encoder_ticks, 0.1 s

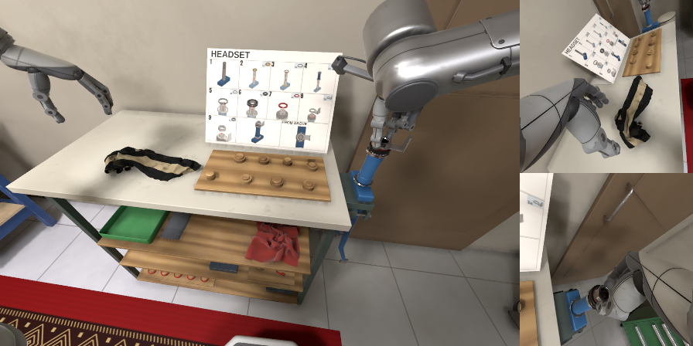R joints 126 67 -106 132 91 -97 130, 545 -237 149, -4 -9 -99, 64 -77 5, 19, tips 15 26 134, 16 75 136, 7 48 68, -11 46 60. L joints 51 96 -23 98 121 -80 -26, 555 483 176, 0 0 -100, -64 77 0, 81, tips 11 -2 134, 25 -100 136, 7 -100 135, -11 -100 131. Torso joints 482. Base. Head 5 42. Camera 138 10 391, 74 6 -67, 9 -100 0
3484,2807,845,3552,3084,948,3526,19,15,26,134,16,75,136,7,48,68,-11,46,60,2632,3137,1782,3160,3422,1134,1752,81,11,-2,134,25,-100,136,7,-100,135,-11,-100,131,482,0,0,2048,2106,2525

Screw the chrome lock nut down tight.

3445,2930,864,3637,2910,1111,3219,20,14,24,134,16,75,136,7,48,68,-11,46,60,2632,3136,1781,3160,3421,1134,1752,81,11,-1,134,25,-100,135,7,-100,135,-11,-100,131,483,0,0,2048,2106,2525
